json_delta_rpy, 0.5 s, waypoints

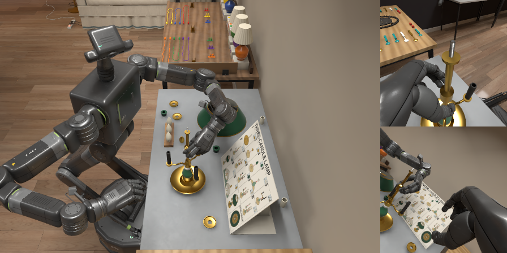R 324 -374 340, 36 54 -76, 42 64 65, 28, tips 15 17 124, 15 76 126, 7 44 74, -10 41 66, -21 39 59. L 378 -34 235, -61 -4 -79, -6 100 0, 40, tips 15 -19 124, 24 -74 125, 6 -75 125, -10 -40 64, -22 -40 58. Base. Camera 681 -864 1197, -24 69 -69, 94 33 0

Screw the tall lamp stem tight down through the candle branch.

{"right": {"position": {"x": -0.1, "y": 0.2, "z": 0.1}, "rotation": {"roll": -0.1, "pitch": 0.0, "yaw": 0.0}, "grip": 0.28, "thumb": {"thumb_x": 0.8, "thumb_y": 0.7, "thumb_z": 0.0}, "index": {"index_x": -0.1, "index_y": 0.1, "index_z": 0.0}, "middle": {"middle_x": 0.0, "middle_y": -0.4, "middle_z": -0.7}, "ring": {"ring_x": 0.0, "ring_y": 0.0, "ring_z": 0.1}, "little": {"little_x": 0.3, "little_y": 0.0, "little_z": 0.1}}, "left": {"position": {"x": -1.2, "y": 1.9, "z": 0.2}, "rotation": {"roll": 0.3, "pitch": 0.3, "yaw": 17.6}, "grip": 0.43, "thumb": {"thumb_x": 0.2, "thumb_y": 0.5, "thumb_z": 0.0}, "index": {"index_x": 0.0, "index_y": 0.2, "index_z": 0.0}, "middle": {"middle_x": 0.0, "middle_y": 0.1, "middle_z": 0.0}, "ring": {"ring_x": 0.0, "ring_y": 0.0, "ring_z": 0.8}, "little": {"little_x": 0.7, "little_y": 0.1, "little_z": 0.6}}, "base": {"forward": 0.1, "left": 0.0, "turn_left": 0.0}}
